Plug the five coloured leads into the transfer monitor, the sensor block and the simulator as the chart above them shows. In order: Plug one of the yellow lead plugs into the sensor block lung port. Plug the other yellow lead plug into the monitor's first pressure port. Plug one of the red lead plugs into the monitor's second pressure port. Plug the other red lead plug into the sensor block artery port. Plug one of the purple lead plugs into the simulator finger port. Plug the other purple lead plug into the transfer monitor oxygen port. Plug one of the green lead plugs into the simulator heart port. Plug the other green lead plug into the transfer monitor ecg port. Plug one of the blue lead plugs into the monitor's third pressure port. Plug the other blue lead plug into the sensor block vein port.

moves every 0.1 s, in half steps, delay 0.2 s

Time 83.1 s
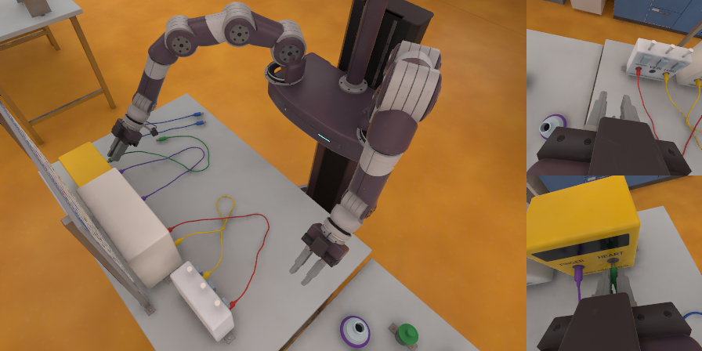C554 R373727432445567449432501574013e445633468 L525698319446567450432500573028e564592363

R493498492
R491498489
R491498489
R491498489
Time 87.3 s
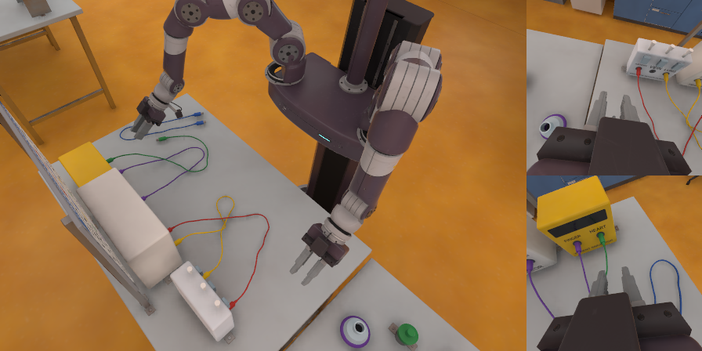C554 R397718456437569464451501587028e456613478 L525698319446567450432500573028e564592363

R568536564502522496500
R549534547502516496500
R530528530
R517518515
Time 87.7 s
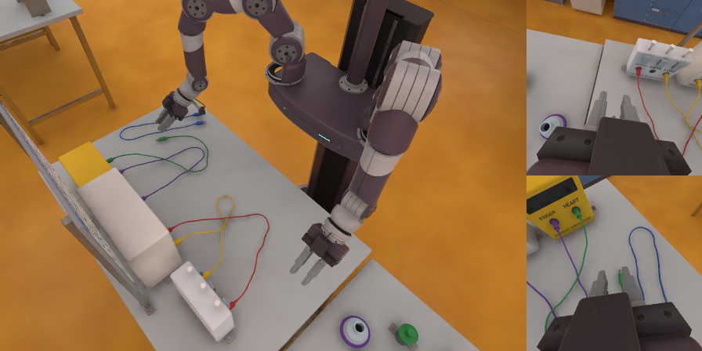C554 R411725470434571475465501594028e459615484 L525698319446567450432500573028e564592363

R509508509500502500500
R508504504
hold
hold
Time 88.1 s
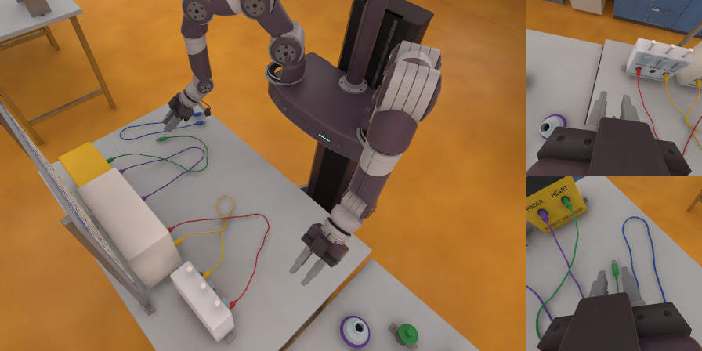C554 R413727472434571476466500594028e459618486 L525698319446567450432500573028e564592363

R500500500
R494514498
R486530493
R483540491502498498500
R481544491
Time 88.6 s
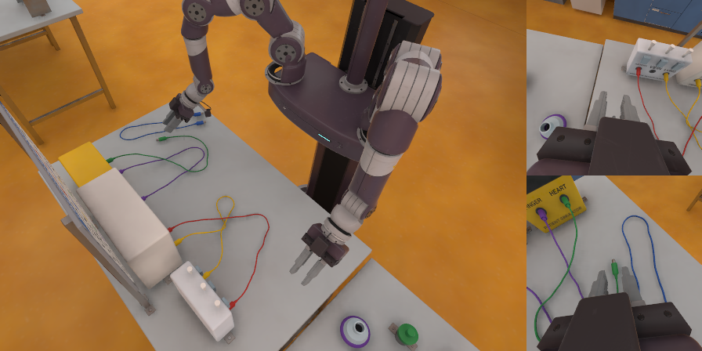C554 R412730471434571476466500594028e457621485 L525698319446567450432500573028e564592363

R486536495
R492524498
R496512498
R498506498
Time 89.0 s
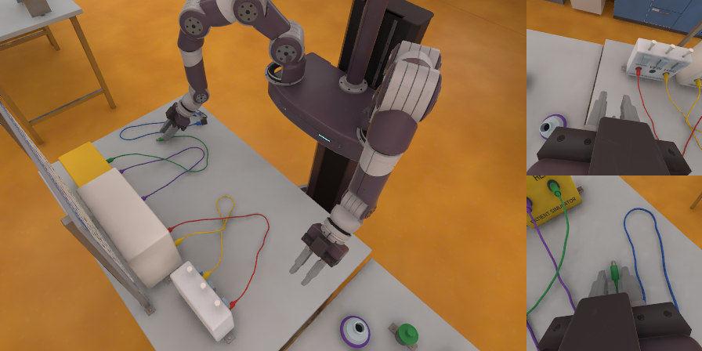C554 R408739470435572476465500594028e454629484 L525698319446567450432500573028e564592363

hold
R500500500
hold
hold
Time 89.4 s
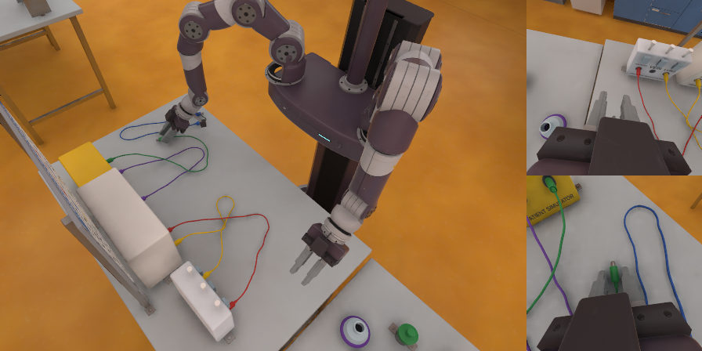C554 R408740469435572476465500594028e454630483 L525698319446567450432500573028e564592363

R498500500
R496500500
R494500500498498502500
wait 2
R502500500500500500500
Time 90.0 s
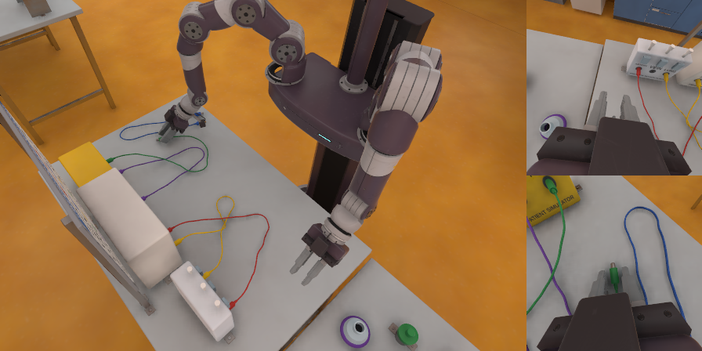C554 R407740469435572475465500594028e454631484 L525698319446567450432500573028e564592363

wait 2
R502500500500500500472
hold
R502500498
hold
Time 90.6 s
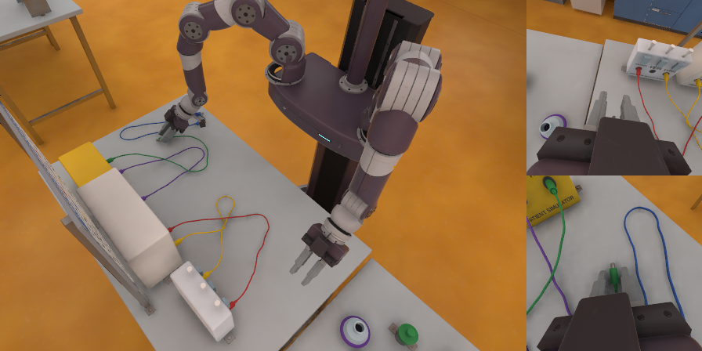C554 R407740469435572476465500594013e454631483 L525698319446567450432500573028e564592363

hold
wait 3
R502480496
R505456488
R506432474500496500500
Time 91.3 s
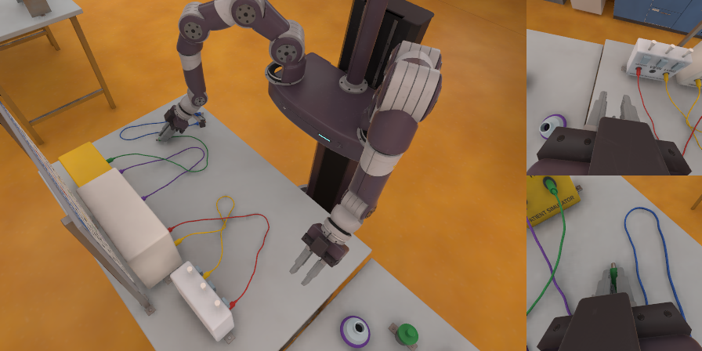C554 R407737468435572476465500594013e454629483 L525698319446567450432500573028e564592363

R511422459500490500500
R518424433500486500500
R524434411498484500500
R527456393498484500500
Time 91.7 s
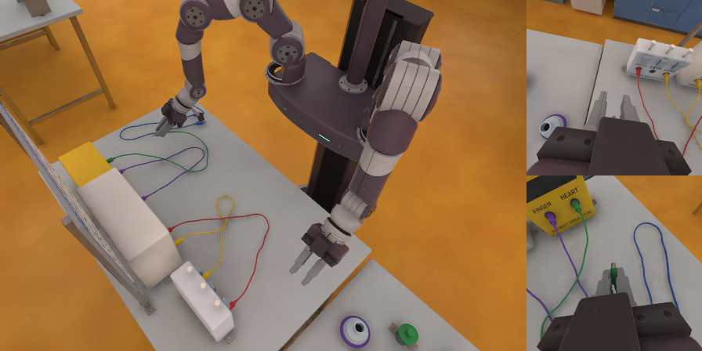C554 R410722457437572472459499591013e459615477 L525698319446567450432500573028e564592363

R529474386500484500500
R531486382500482500500
R533490384498482500500
R533492384498482500500
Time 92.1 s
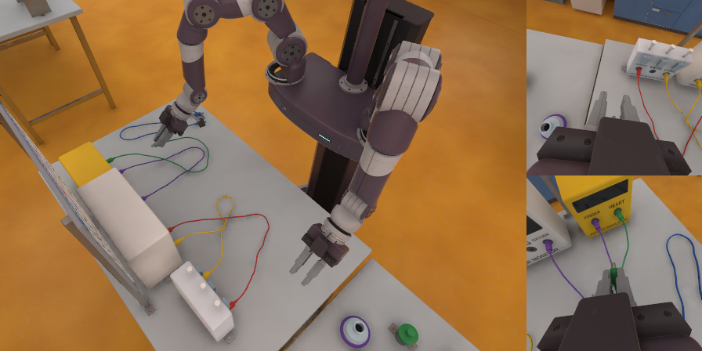C554 R415718436440572466450499587013e464609461 L525698319446567450432500573028e564592363

R533492382498482500500
R531492382498484500500
R527492383498484500500
R521494391500484500500
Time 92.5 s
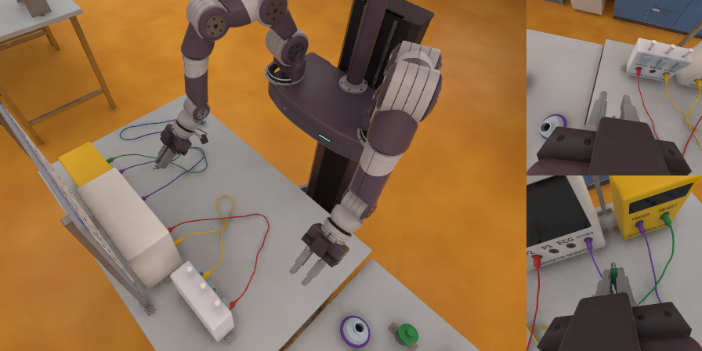C554 R421716412444572459440500580013e470609447 L525698319446567450432500573028e564592363

R510496406500486500500
R498498432498490500500
R491498453498494500500
R488498473
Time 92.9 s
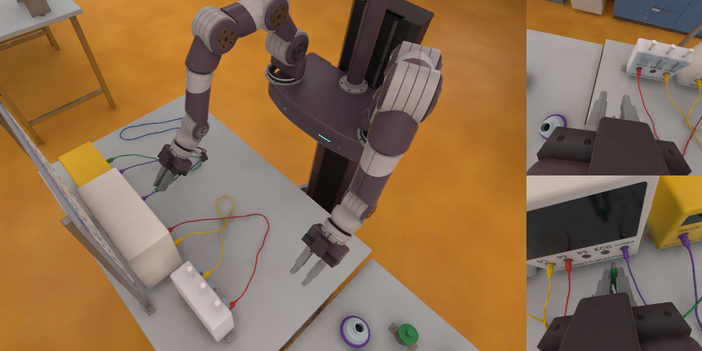C554 R423716390449572453433500574013e474611437 L525698319446567450432500573028e564592363

R491500487
hold
R498498500
hold
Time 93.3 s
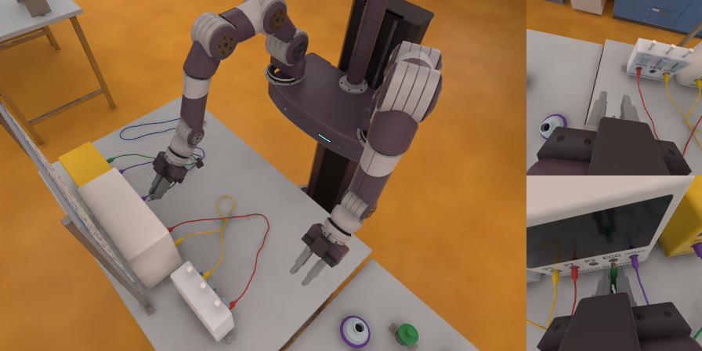C554 R421716387449572453432500573013e473612435 L525698319446567450432500573028e564592363

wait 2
R500516498
R498532496500498500500
R494542494
R492544494
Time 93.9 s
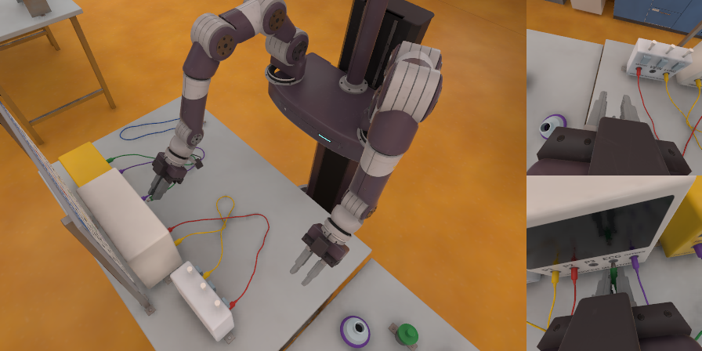C554 R421719387449572453432500573013e472616434 L525698319446567450432500573028e564592363

R491532491
R491516491
R493504492
R493498492
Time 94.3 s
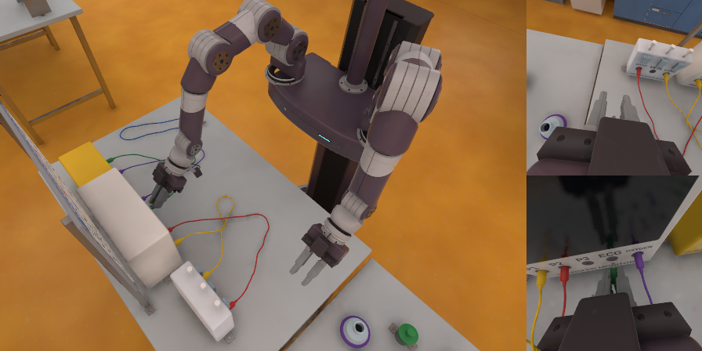C554 R419727384449572452431500573013e470623432 L525698319446567450432500573028e564592363

R492498494
R492498494
R489500491
R487500489
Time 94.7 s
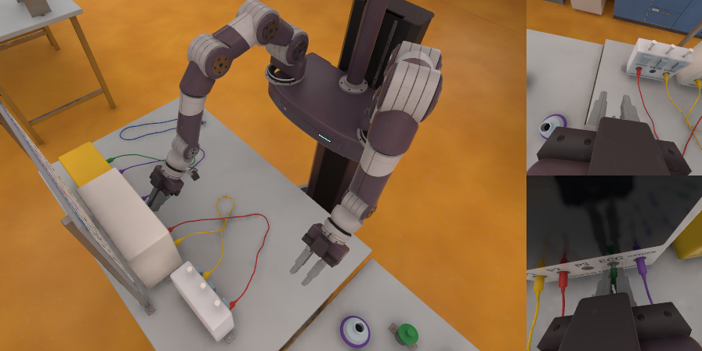C554 R417727383449572452431500573013e469624432 L525698319446567450432500573028e564592363

R487500489
R487500489498500502500
R485500487
R483500487
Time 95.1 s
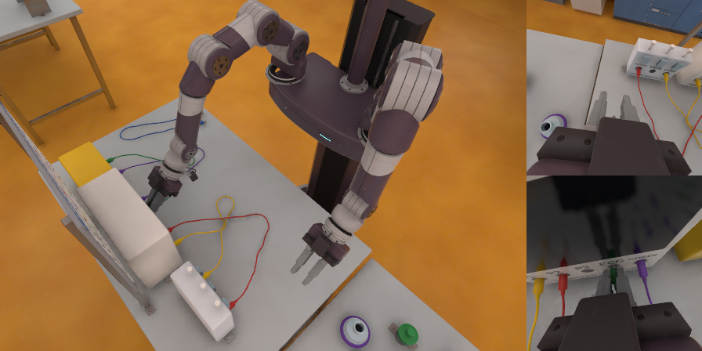C554 R416727382450572453431500573013e469625432 L525697319446567450432500573028e564592363

hold
hold
R496498498
R502498504
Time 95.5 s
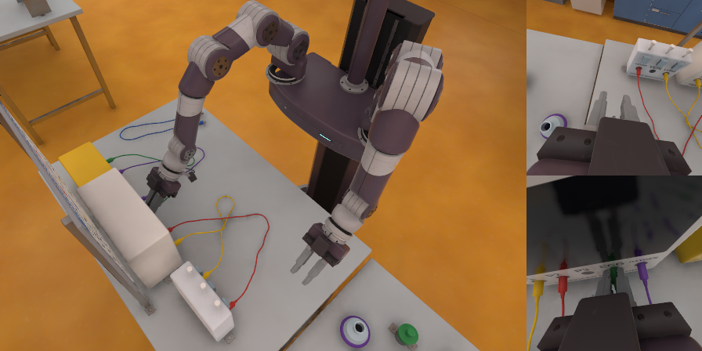C554 R416727381450572453431500573013e469625432 L525697319446567450432500573028e564592363

R504498504
hold
hold
hold
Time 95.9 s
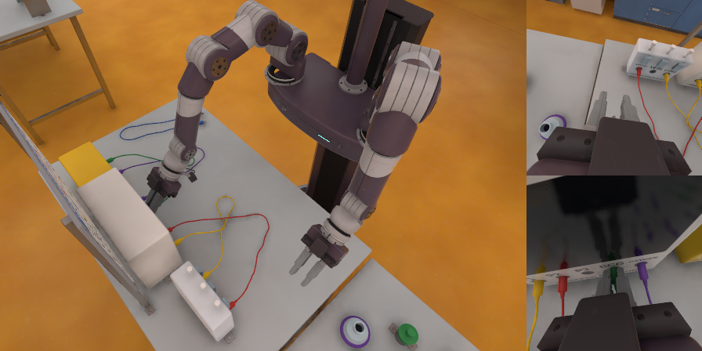C554 R416727381449572452431500573013e469625432 L525698319446567450432500573028e564592363

R504498504500500500515
hold
hold
R500498500
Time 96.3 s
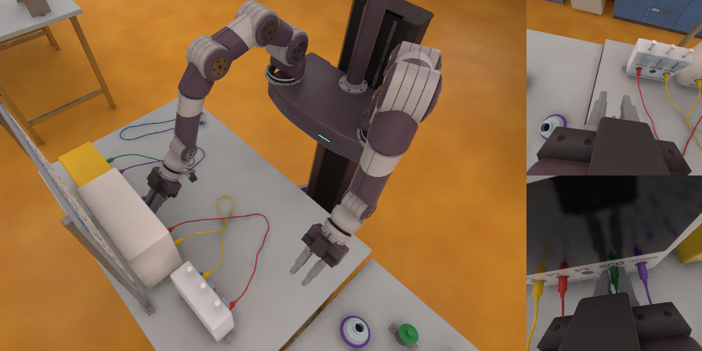C554 R416727382449572452431500573028e469625432 L525698319446567450432500573028e564592363

R502496502
R511482515
R522466529500502500500
R525460548500516500500
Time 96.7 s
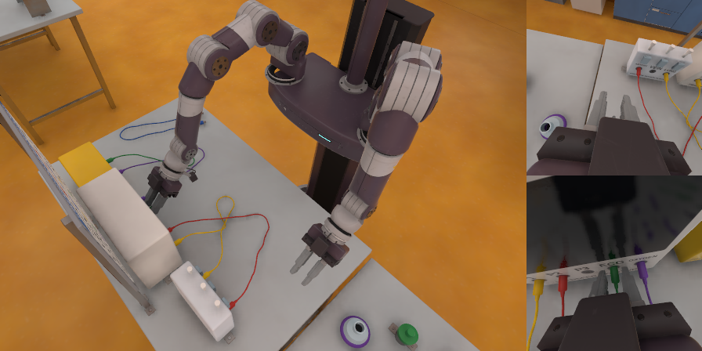C554 R416727382449572452431500573028e470623432 L525698319446567450432500573028e564592363

R522462566500534500500
R513472577500552500500
R507482581500564502500
R503490586502568502500
